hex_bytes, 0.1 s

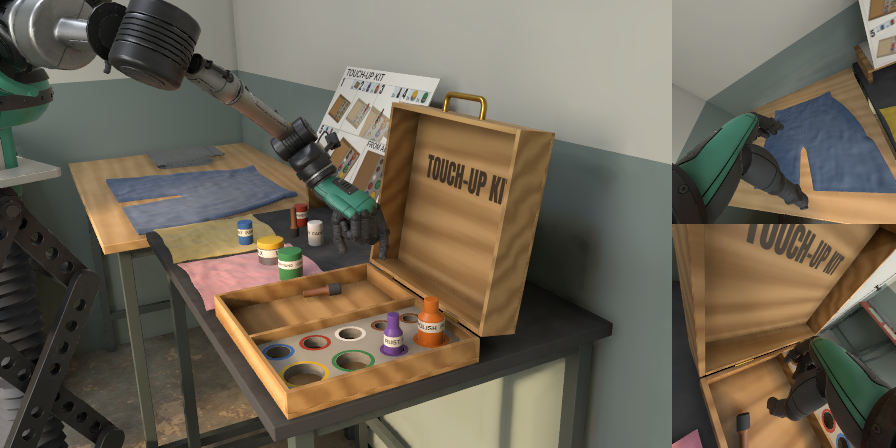R 29 401 1071, 4 100 4, 88 -2 -47, 38, tips 15 13 124, 15 88 126, 6 43 74, -10 40 66, -21 39 59. L -538 126 1724, 0 100 0, -67 0 -74, 96, tips 15 12 123, 21 -106 124, 4 -106 125, -13 -107 122, -28 -104 102. Base. Camera 509, -1 31 95, 100 3 0

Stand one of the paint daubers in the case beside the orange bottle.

8027DA8137F081D8ABC2280080F8008007DC7FE800800800800800800800800800800800800800800800000800800800800800800800800800800800800800800800800800800
